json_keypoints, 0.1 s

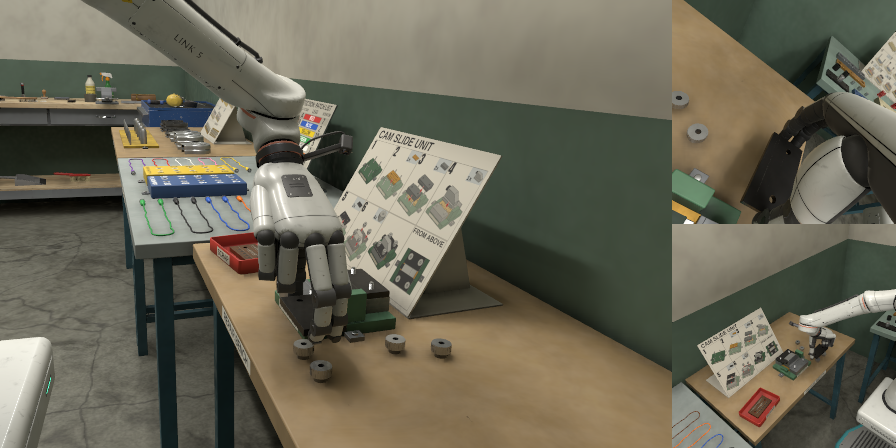R 521 32 77, 0 0 -100, 5 -100 0, 102, tips 22 5 177, 34 128 178, 9 128 178, -14 61 80, -31 60 72. Base. Camera 316 -655 389, 32 91 -26, 95 -32 4
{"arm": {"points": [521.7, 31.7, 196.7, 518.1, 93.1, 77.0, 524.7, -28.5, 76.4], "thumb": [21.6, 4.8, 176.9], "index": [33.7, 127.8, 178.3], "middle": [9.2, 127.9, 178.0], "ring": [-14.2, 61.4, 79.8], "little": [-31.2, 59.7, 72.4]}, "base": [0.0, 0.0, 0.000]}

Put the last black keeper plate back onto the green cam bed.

{"arm": {"points": [530.7, 73.2, 214.1, 527.7, 127.4, 94.4, 533.5, 20.6, 93.7], "thumb": [22.9, 38.0, 175.4], "index": [32.6, 110.5, 178.3], "middle": [8.2, 111.6, 176.7], "ring": [-14.4, 61.7, 79.4], "little": [-30.7, 59.8, 72.6]}, "base": [0.0, -0.1, 0.000]}
